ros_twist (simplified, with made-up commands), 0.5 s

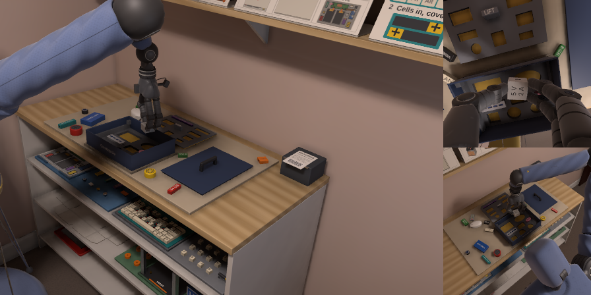R 679 -153 119, 1 0 -100, -9 -100 0, 34, tips 0 -28 177, 15 29 178, -15 29 178. Base. Camera 12 -1432 782, 55 69 -47, 80 -59 7

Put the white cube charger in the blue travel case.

twist: {linear: {x: -0.221, y: 0.109, z: -0.061}, angular: {x: 0.01, y: -0.01, z: 0.49}}
gripper: {position: 0.020}
thumb: {thumb_x: 0.000, thumb_y: 0.000, thumb_z: 0.000}
index: {index_x: 0.000, index_y: 0.000, index_z: 0.000}
middle: {middle_x: 0.000, middle_y: 0.000, middle_z: 0.000}
cmd_vel: {linear: {x: 0.000, y: 0.000}, angular: {z: 0.000}}
